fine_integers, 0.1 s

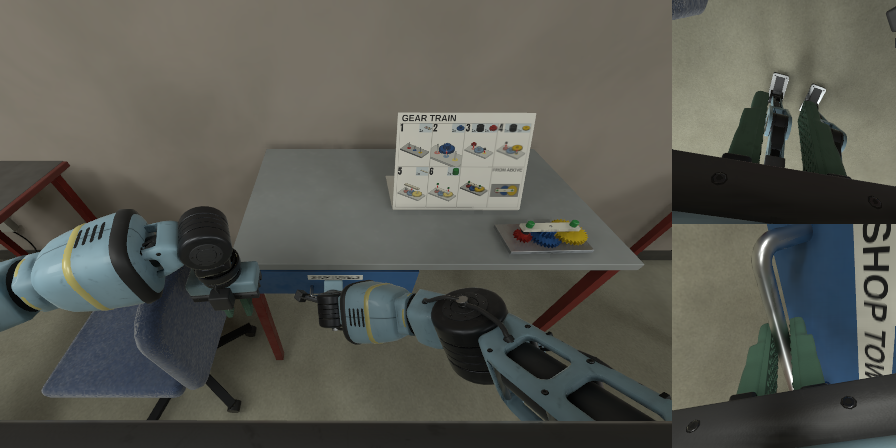R 549 8 691, 61 1 -79, 79 1 61, 12. L 388 192 917, -1 0 -100, 9 -100 0, 26. Base. Head 0 45. Camera 117 0 1428, 71 0 -71, 0 -100 0
54860,773,69131,18394,18541,6289,1175,38809,19157,91735,-31379,-1347,184,2616,0,0,0,11,7865

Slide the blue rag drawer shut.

55355,680,69127,18415,18429,6306,44,38825,19145,91719,-31379,-1348,191,2616,8,-3,-1,14,7865
